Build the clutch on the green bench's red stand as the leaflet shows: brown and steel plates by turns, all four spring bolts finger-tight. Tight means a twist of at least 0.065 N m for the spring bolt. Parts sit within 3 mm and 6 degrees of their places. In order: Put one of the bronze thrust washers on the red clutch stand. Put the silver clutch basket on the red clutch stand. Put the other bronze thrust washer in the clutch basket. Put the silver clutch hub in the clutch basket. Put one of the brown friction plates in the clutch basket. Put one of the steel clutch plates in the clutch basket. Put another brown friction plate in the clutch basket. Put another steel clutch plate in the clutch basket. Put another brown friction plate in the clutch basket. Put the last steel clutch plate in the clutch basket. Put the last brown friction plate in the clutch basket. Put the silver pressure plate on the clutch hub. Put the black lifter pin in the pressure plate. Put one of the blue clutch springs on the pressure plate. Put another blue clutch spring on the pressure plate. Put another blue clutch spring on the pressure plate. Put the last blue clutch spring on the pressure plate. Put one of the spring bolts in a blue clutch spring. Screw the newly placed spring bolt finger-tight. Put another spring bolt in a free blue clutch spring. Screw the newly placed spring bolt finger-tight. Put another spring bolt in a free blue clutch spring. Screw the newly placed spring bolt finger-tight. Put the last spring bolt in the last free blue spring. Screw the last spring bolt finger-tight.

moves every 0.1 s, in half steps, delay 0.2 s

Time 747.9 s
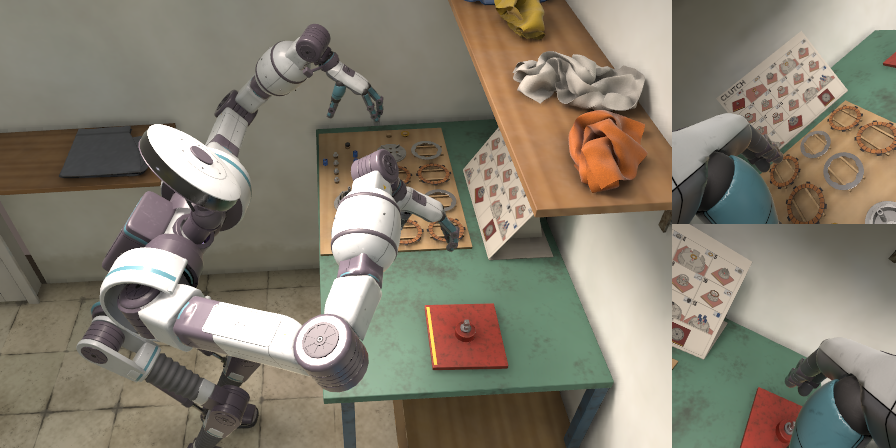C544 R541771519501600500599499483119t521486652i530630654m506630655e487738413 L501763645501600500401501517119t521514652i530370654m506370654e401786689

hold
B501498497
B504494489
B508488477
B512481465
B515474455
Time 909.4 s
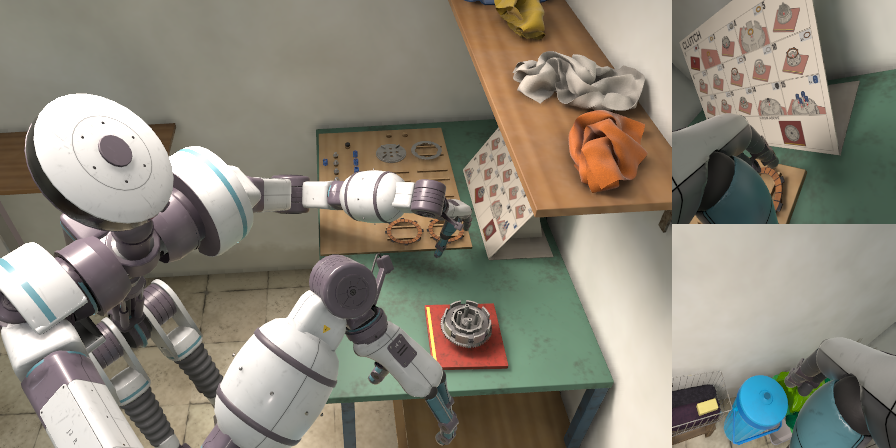C544 R520721378501600500575499434119t521486652i530630654m506630655e425723328 L571814560500600500434500424081t521511652i521373653m508446593e453793589

L500520568502462501500
L501520566502468501500e505502496
L503518563502476501500e502498501
L501516555502486501500e495498504
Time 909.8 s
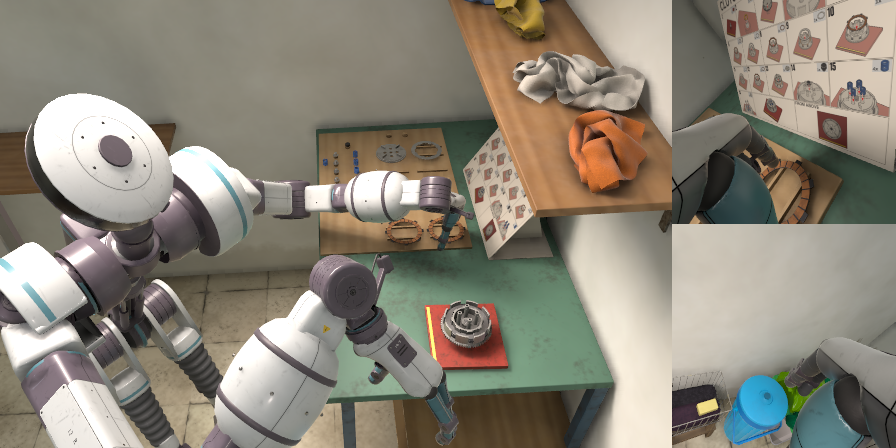C544 R520721378501600500575499434119t521486652i530630654m506630655e425723328 L571818574500600499457499410081t521511652i521373653m508446593e453796586

L500514543e490498506
L499508531
L500504521501500498500
hold
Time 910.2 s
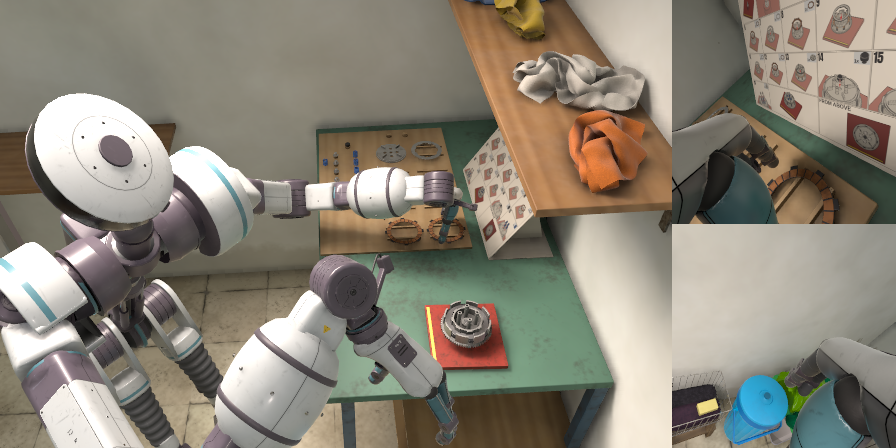C544 R520721378501600500575499434119t521486652i530630654m506630655e425723328 L571822584499600499465499406081t521511652i521373653m508446593e453796587

hold
hold
hold
hold
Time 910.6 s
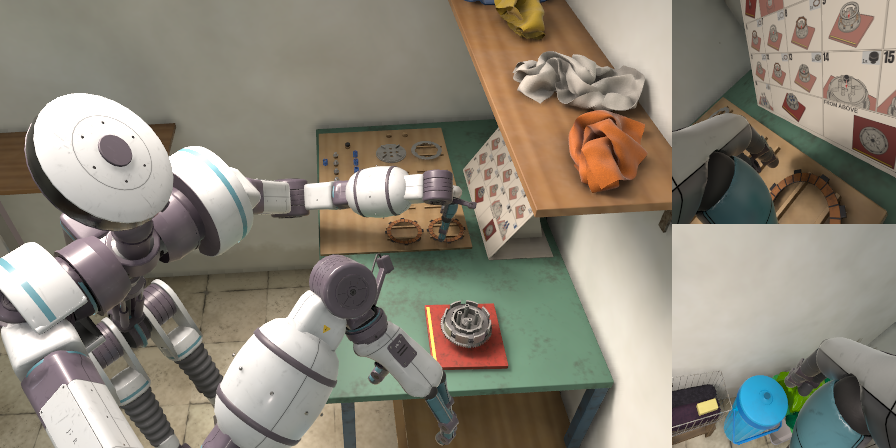C544 R520721378501600500575499434119t521486652i530630654m506630655e425723328 L571822586500600499465499406081t521511652i521373653m508446593e452796587

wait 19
L500508500
L498518499501500498500
L498526499
L498528499499500497500
L500524500
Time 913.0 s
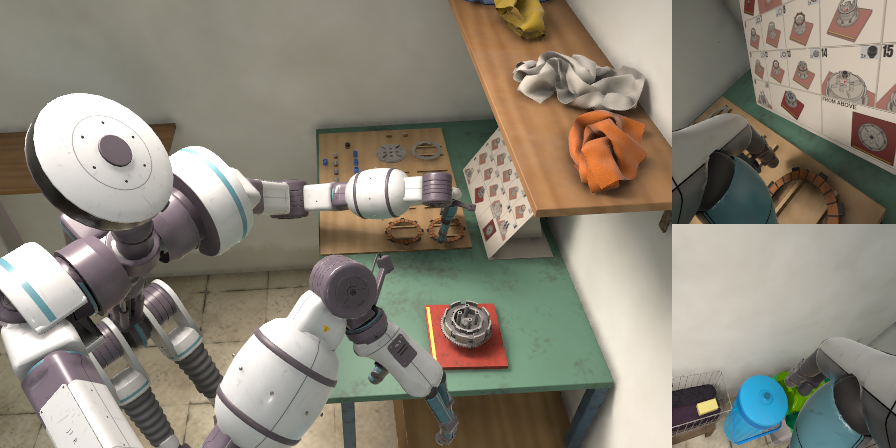C544 R520721378501600500575499434119t521486652i530630654m506630655e425723328 L571824586501600500465500406081t521511652i521373653m508446593e451797587

L500520500
L500512500
L500506500
hold
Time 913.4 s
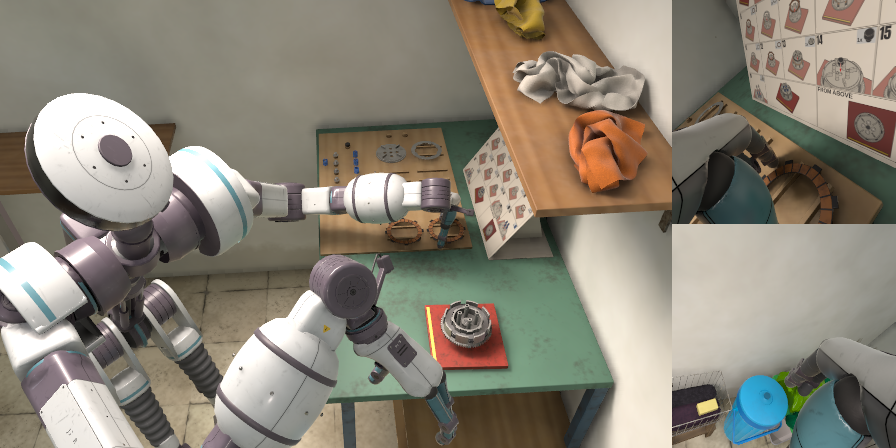C544 R520721378501600500575499434119t521486652i530630654m506630655e425723328 L571829586501600499465500406081t521511652i521373653m508446593e449798586

Lt500495501i500506501
Lt500492501i500509501
Lt500489501
L500504500t500489500i500507500
Lt500495500i500507500
Lt500498501i500504501
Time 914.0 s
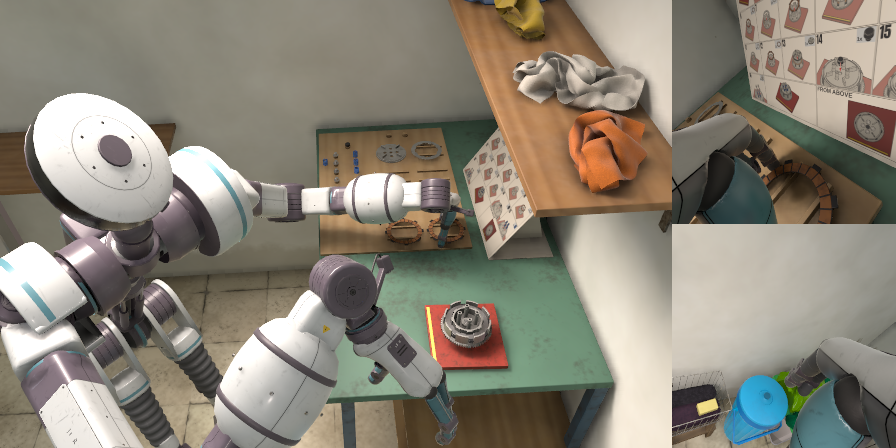C544 R520721378501600500575499434119t521486652i530630654m506630655e425723328 L571829586502600499465500406072t521505653i521379654m508446593e449799586

Lt500495502i500507502m500500498
Lt501491502i501510502m500501496
hold
Lt500491501m500500496
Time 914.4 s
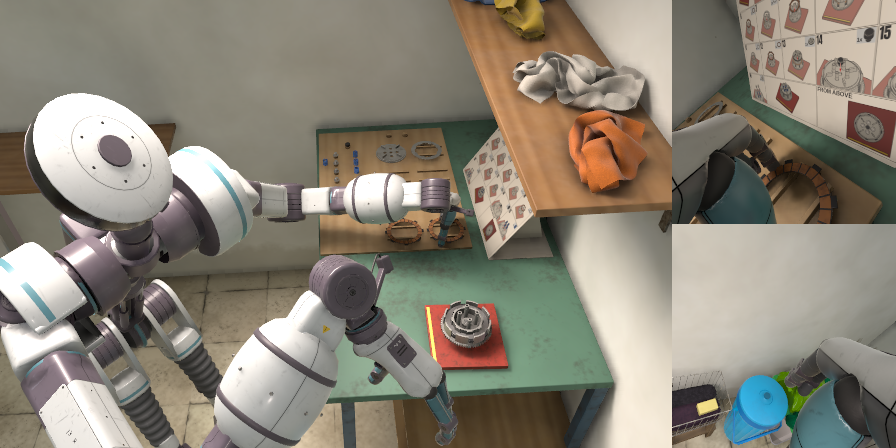C544 R520721378501600500575499434119t521486652i530630654m506630655e425723328 L571829586502600499465500406070t521504653i521382654m508446593e449799586

Lm500500496
L500504500
L500500500m500500496
L500498500
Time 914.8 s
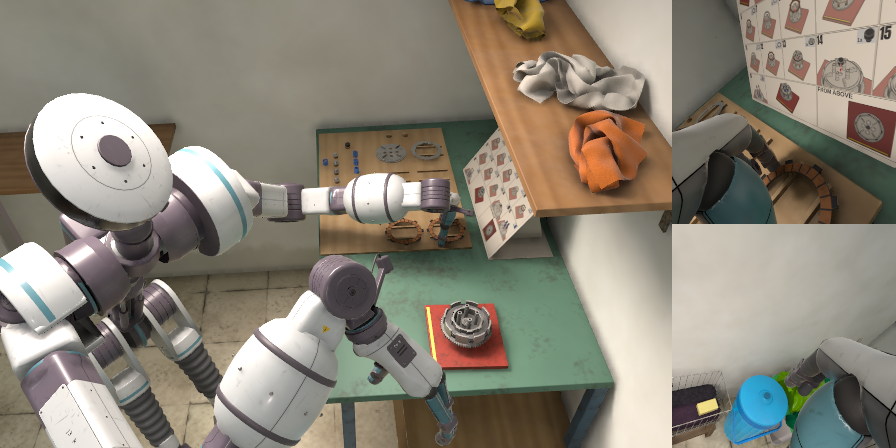C544 R520721378501600500575499434119t521486652i530630654m506630655e425723328 L571829586502600499465500406069t521504653i521382654m508446587e449799586

L500494500m500500496
L500484500
L500472500m500500497
L500456500e512484511
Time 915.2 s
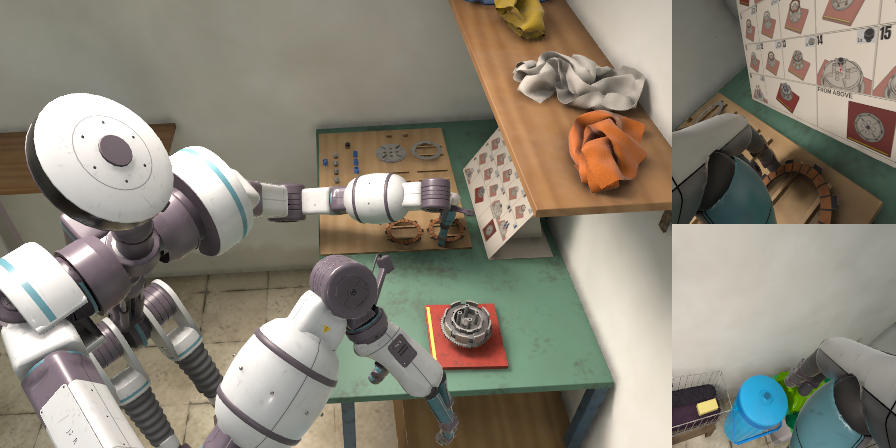C544 R520721378501600500575499434119t521486652i530630654m506630655e425723328 L571828586502600499465500406068t521503653i521382655m508446583e449799586

L500450500m500499498e513482514
L501464498
hold
Lt501491501m500499499
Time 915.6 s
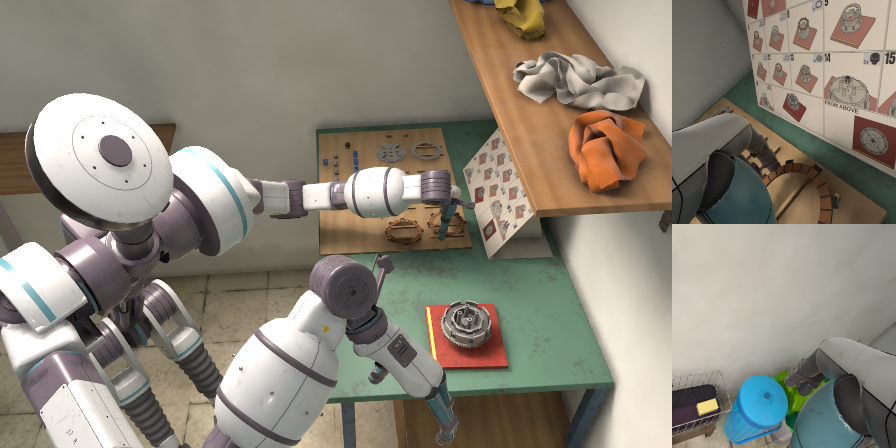C544 R520721378501600500575499434119t521486652i530630654m506630655e425723328 L571820586502600499465500406068t521503653i522383655m508446580e451796587

hold
L500500500
L501496489
L500492475
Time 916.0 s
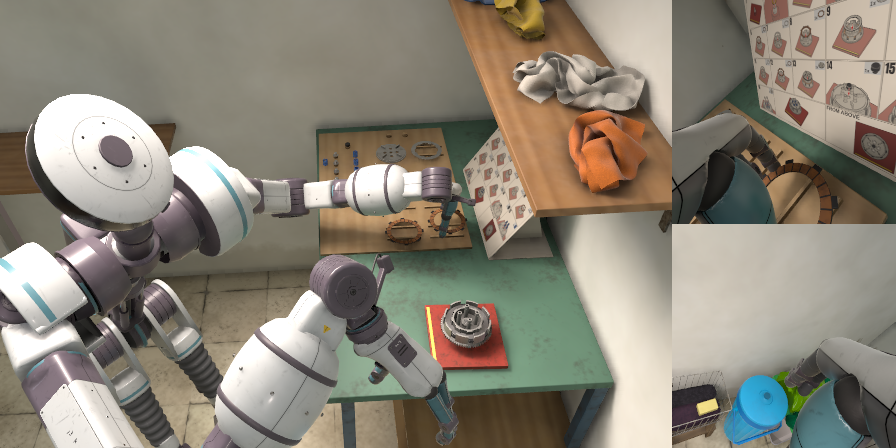C544 R520721378501600500575499434119t521486652i530630654m506630655e425723328 L571819585502600499465500406069t522503653i522382655m508444579e452796588

L499488454500510500500
L499484436500520500500
L499478420500530500500
L501476412500536500500e505488507
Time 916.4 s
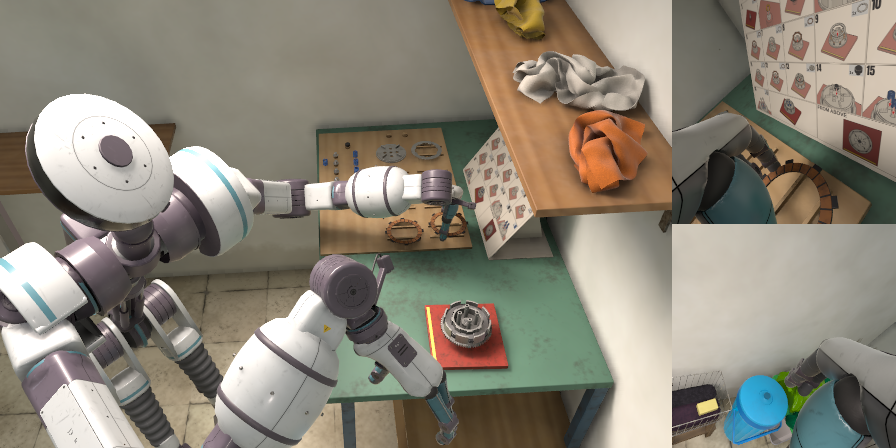C544 R520721378501600500575499434119t521486652i530630654m506630655e425723328 L571817579502600499461500408069t522503653i522382655m508444579e453796587

L501476412500538500500e503486511
L501478417500540500500e504486509
L500480423497540501500e504490509
L501480426497540501500e504490509
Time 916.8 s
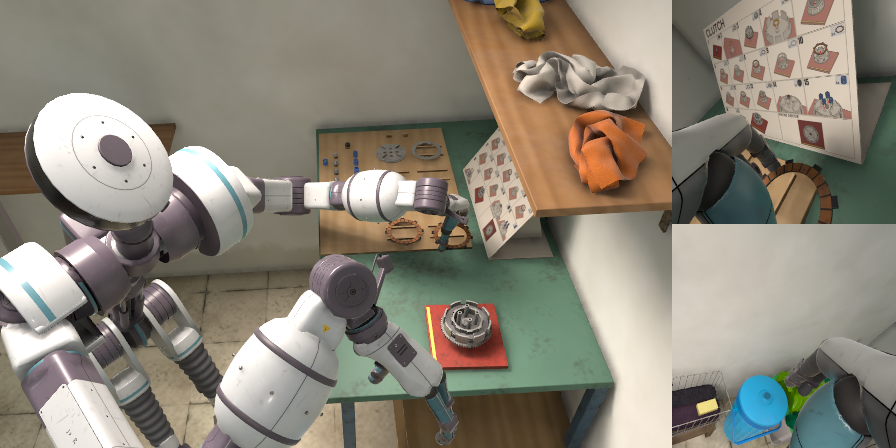C544 R520721378501600500575499434119t521486652i530630654m506630655e425723328 L571812562502600500440501420069t522503653i522382655m508444579e454794588

L499482429497540501500e505488507
L500480430498540499500e507486508
L500482430498540499500
L500482430497540501500
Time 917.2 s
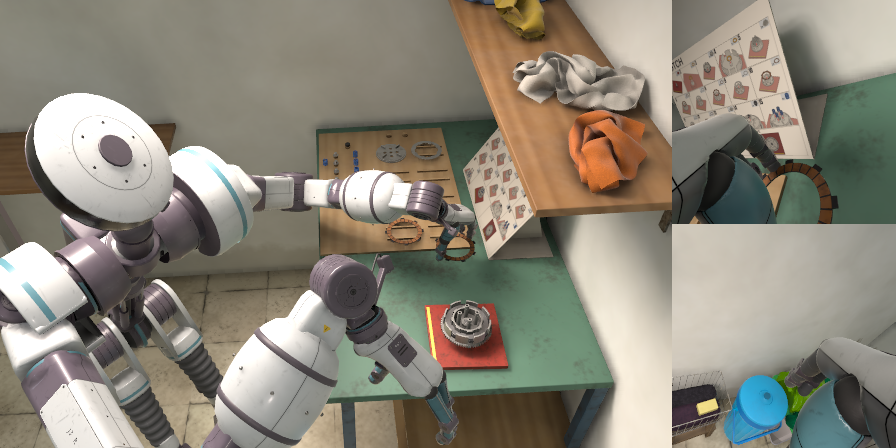C544 R520721378501600500575499434119t521486652i530630654m506630655e425723328 L570809547501600500420501440069t522503653i522382655m508444579e455792590

L500482432497540501500
L501480433498540499500
L500482430498540499500
L501484428497540501500
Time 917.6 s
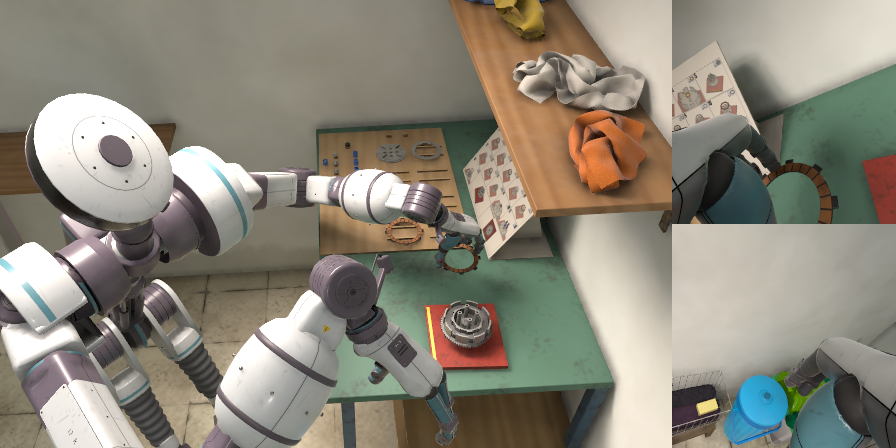C544 R520721378501600500575499434119t521486652i530630654m506630655e425723328 L570805532501600500406501465069t522503653i522382655m508444579e458789591

L500486428497540501500e527478505
L501486426498540499500
L501488421498540499500
L502490415497540501500
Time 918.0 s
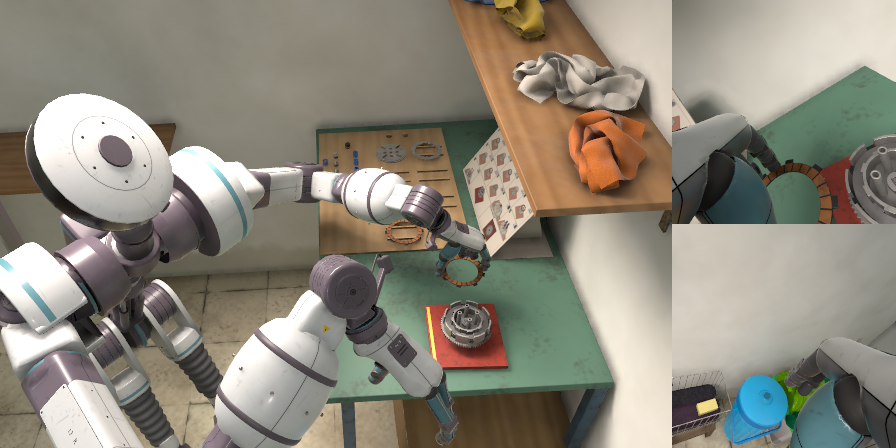C544 R520721378501600500575499434119t521486652i530630654m506630655e425723328 L570802518501600499400501492069t522503653i522382655m508444579e463785592

L502496411497540501500
L501502412497536501500
L501512421498530499500
L501520433498522499500
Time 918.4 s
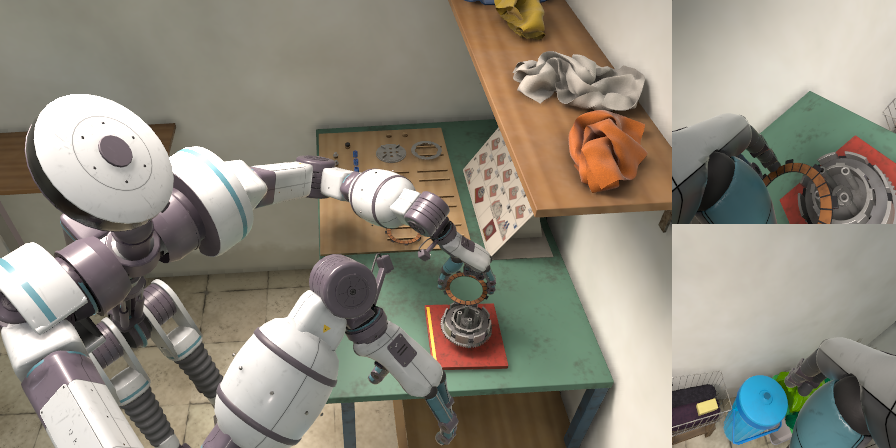C544 R520721378501600500575499434119t521486652i530630654m506630655e425723328 L570801501501600499402501520069t522503653i522382655m508444579e471780592

L499532454
L500534475
L500532491
L501520498
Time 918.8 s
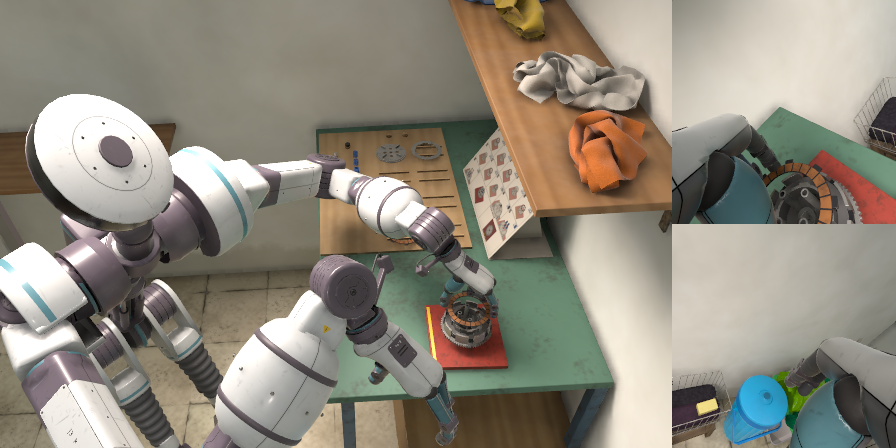C544 R520721378501600500575499434119t521486652i530630654m506630655e425723328 L570805489501600499405501532069t522503653i522382655m508444579e478777589

L502510501
hold
L500500500
hold
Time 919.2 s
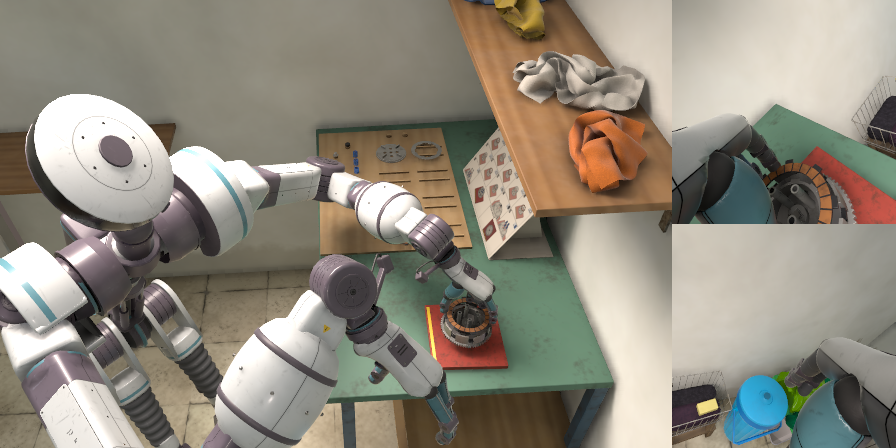C544 R520721378501600500575499434119t521486652i530630654m506630655e425723328 L570809488501600499405501532069t522503653i522382655m508444579e477779588

hold
L499500502500502500500
L497500501500504500500
hold
L500500500
hold
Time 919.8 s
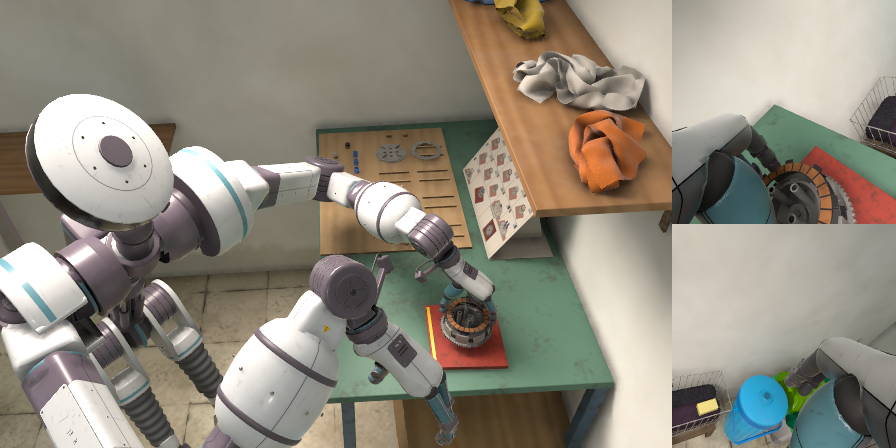C544 R520721378501600500575499434119t521486652i530630654m506630655e425723328 L570809488501600498406501533069t522503653i522382655m508444579e477779589

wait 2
L500500500t500496501i500504501
L500502500t499500500i500501500
Lt500501500i500499500
L500502500
Lt500501500i500499500
L500498500i500499500
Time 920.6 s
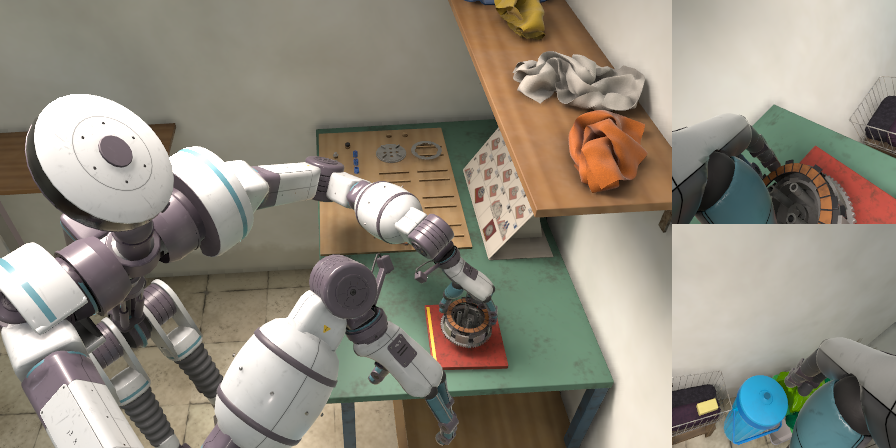C544 R520721378501600500575499434119t521486652i530630654m506630655e425723328 L570810488501600499406501534071t521505653i521381654m508444579e476779589

L500490500t500505500i500494500m500501505
L500480500t500507499i500492499m500500507e507486504
L500470500t500505499m500499509
L500464500m500500508
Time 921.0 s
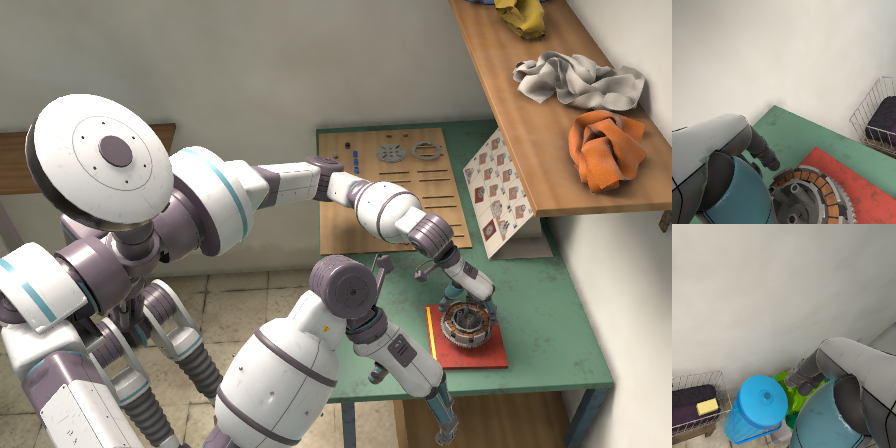C544 R520721378501600500575499434119t521486652i530630654m506630655e425723328 L570808488501600498406502534077t521508653i521376654m508445581e477779589

L500466500m500501506
L500468500m500501504
L500478500m500500503
hold
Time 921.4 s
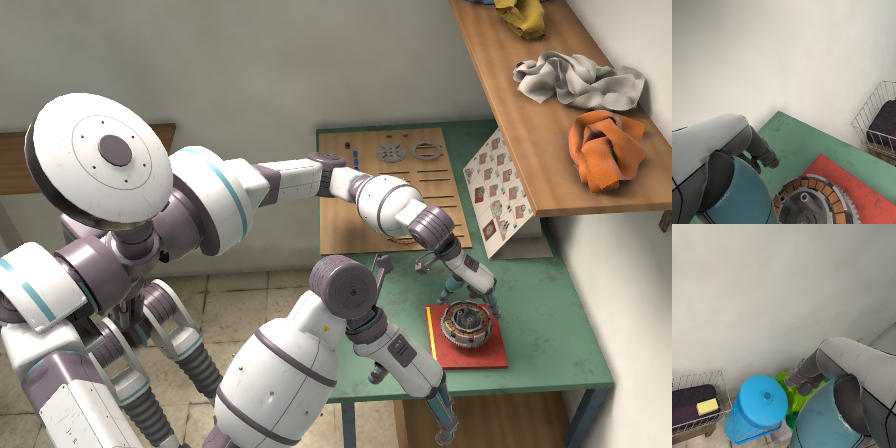C544 R520721378501600500575499434119t521486652i530630654m506630655e425723328 L570802488501600498406502534081t521512652i521374654m508445591e479776589

Lm500500501
hold
L502500501
L501502512
L499502527
L497504548499498502500
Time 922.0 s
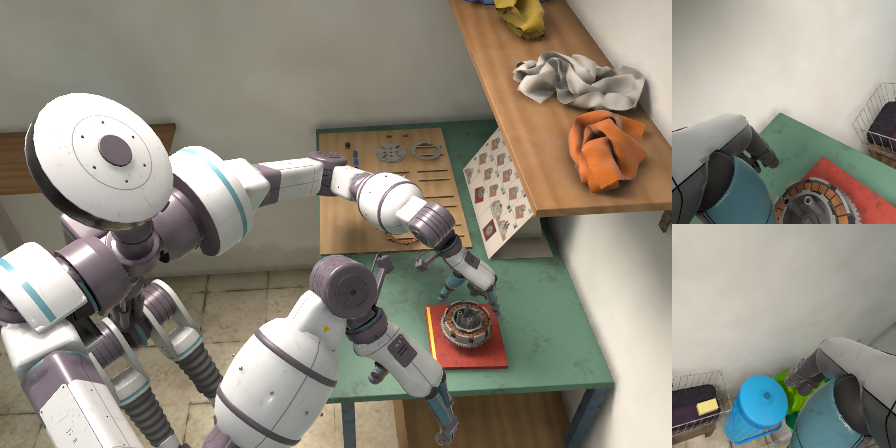C544 R520721378501600500575499434119t521486652i530630654m506630655e425723328 L570800488501600499406501534081t521512652i521374654m508445593e480775589

L498506569500494500500
L498508589500490500500
L499510606500488500500
L499510614500484500500
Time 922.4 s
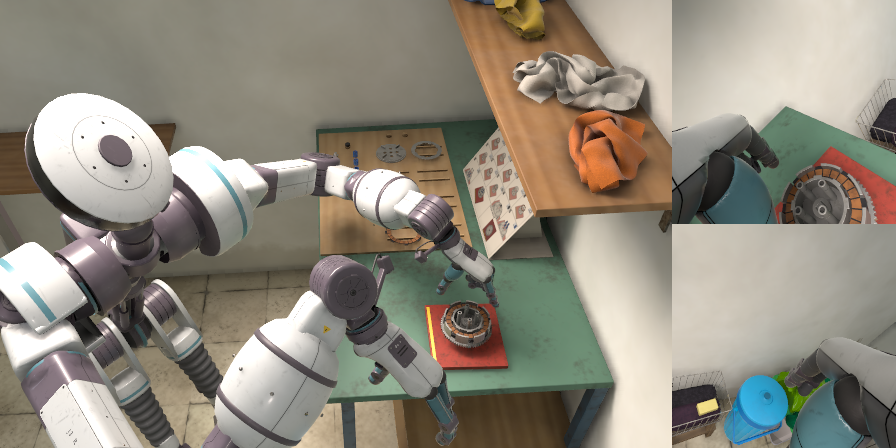C544 R520721378501600500575499434119t521486652i530630654m506630655e425723328 L570800497501600498405501532081t521512652i521374654m508445593e473778592

L498512616502482501500
L498514616502480501500
L499514614502480501500
L499514614502478501500
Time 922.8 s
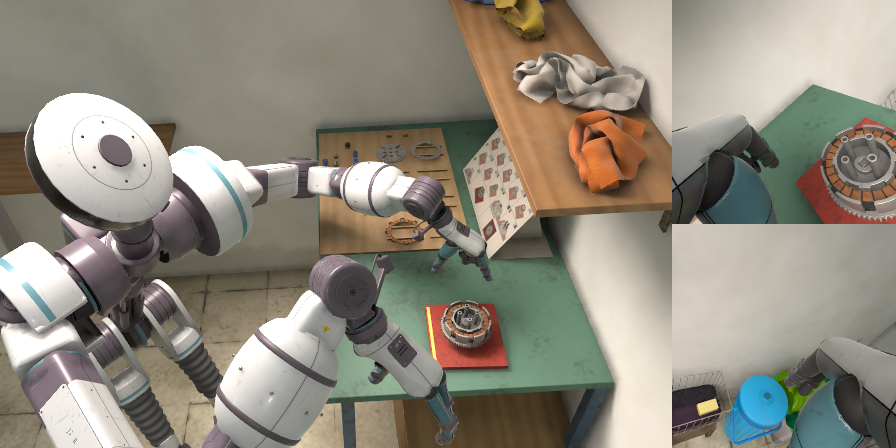C544 R520721378501600500575499434119t521486652i530630654m506630655e425723328 L569803522501600498402502520081t521512652i521374654m508445593e454784596

L499514614502476501500
L499514614502476501500
L498514616502476501500e457502509
L499512614503476499500
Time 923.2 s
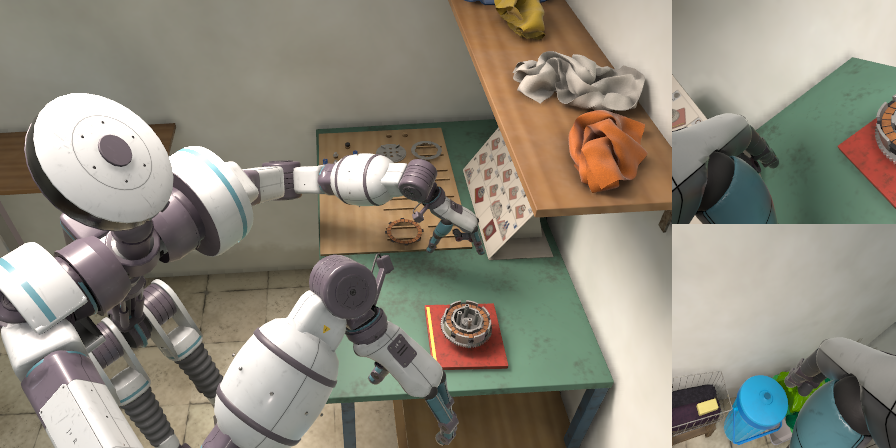C544 R520721378501600500575499434119t521486652i530630654m506630655e425723328 L569805543501600497400501507081t521512652i521374654m508445593e445787597

L498514616503474499500
L499514614502474501500
L497514614502474501500
L499514614502474501500
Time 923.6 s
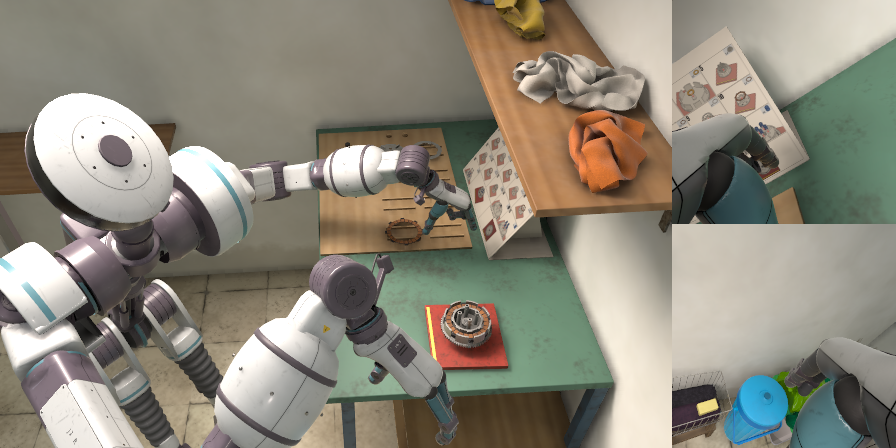C544 R520721378501600500575499434119t521486652i530630654m506630655e425723328 L569808567501600498401501490081t521512652i521374654m508445593e437788598

L499514614503474499500
L499514614503474499500
L499514614504474502500
L499512614502474501500
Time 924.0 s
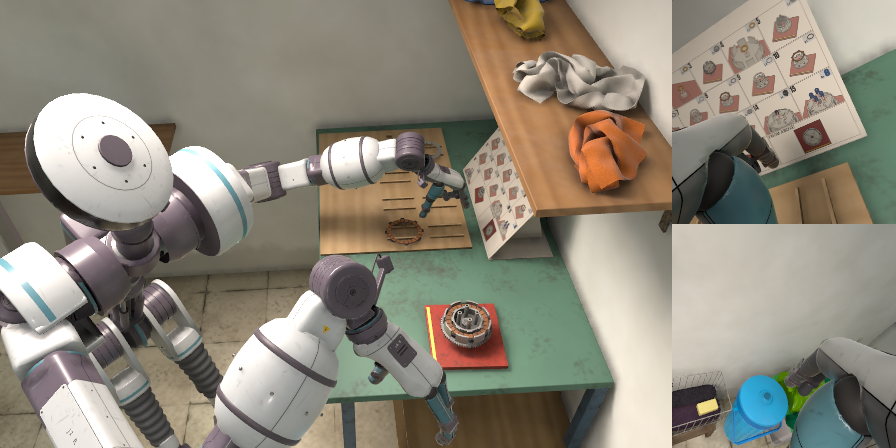C544 R520721378501600500575499434119t521486652i530630654m506630655e425723328 L569811590501600498404500472081t521512652i521374654m508445593e433788598

L499512614503476499500
L499514614503476499500e503490506
L499514614503476499500e509486509
L499514614502476501500
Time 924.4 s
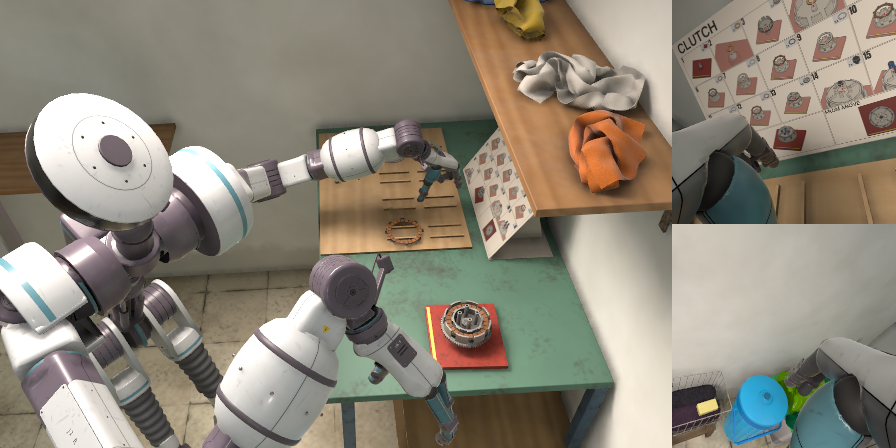C544 R520721378501600500575499434119t521486652i530630654m506630655e425723328 L568813614500600498411500455081t521512652i521374654m508445593e433788599

L499514614503478499500
L501512614503480499500
L501514614503480499500
L502512612503482499500
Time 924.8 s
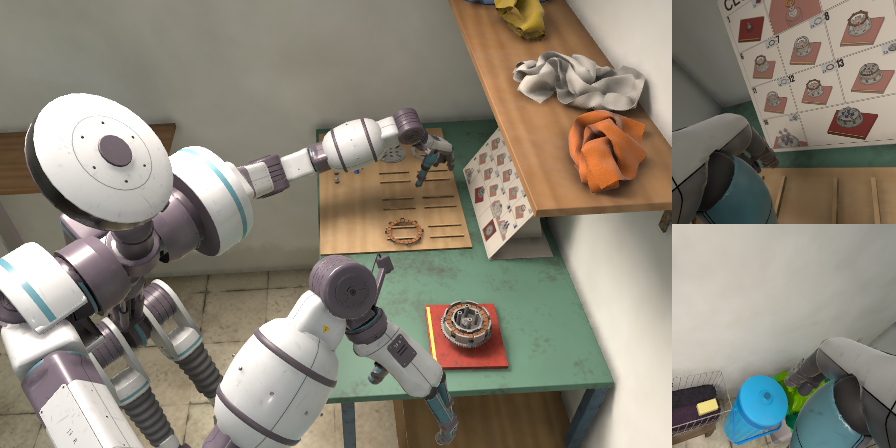C544 R520721378501600500575499434119t521486652i530630654m506630655e425723328 L568816638500600498419499441081t521512652i521374654m508445593e436785600

L500512611504482500500
L499512606504484500500
L501510598503488499500
L501508584
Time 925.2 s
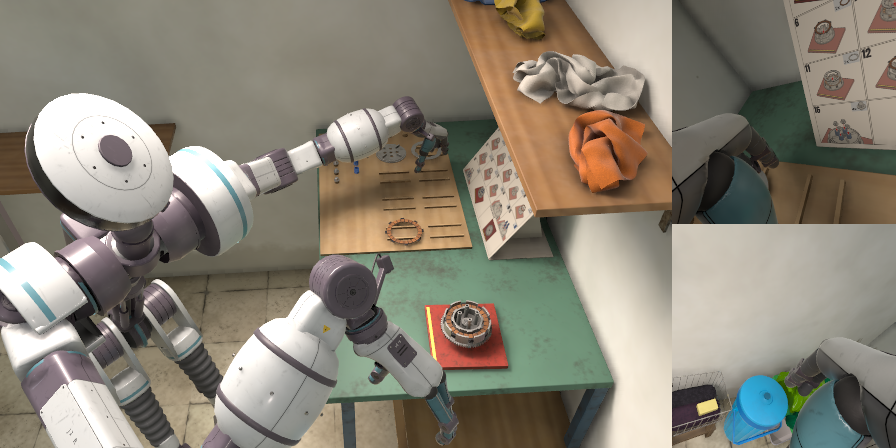C544 R520721378501600500575499434119t521486652i530630654m506630655e425723328 L568819661500600498427499431081t521512652i521374654m508445593e442781602

L500508572
L501506559
L503504547
L502502530
